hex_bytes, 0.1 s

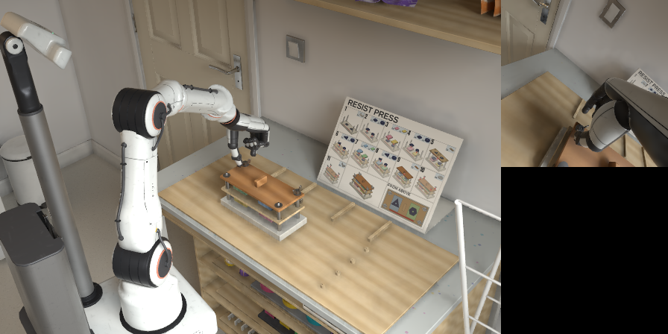R -71 1037 1603, 0 100 0, 66 0 75, 29, tips 17 31 177, 22 100 178, 9 61 105, -14 57 94, -31 56 84. Base. Camera 1185, -3 56 83, 100 5 0

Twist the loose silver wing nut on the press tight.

8027FB7FE800800800CA8800800800800800800800800800800800800800800800800800800
